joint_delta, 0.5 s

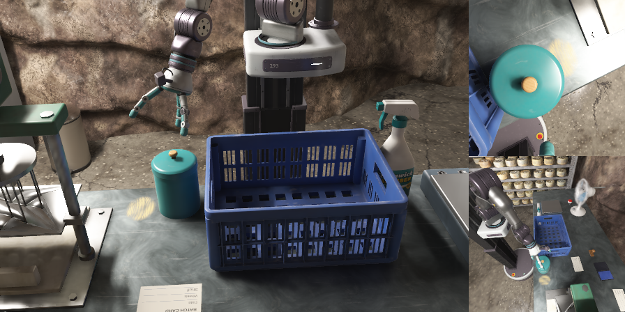R joints 42 37 118 -5 100, 387 -299 1090, 37 -34 -87, -78 -62 -9, 119, tips 0 -74 120, 64 37 121, -64 37 121. Torso joints 813. Camera 1326 -152 1589, -84 1 -54, 3 100 -4

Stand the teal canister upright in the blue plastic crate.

R498522505471434500t500500500i500500500m500500500
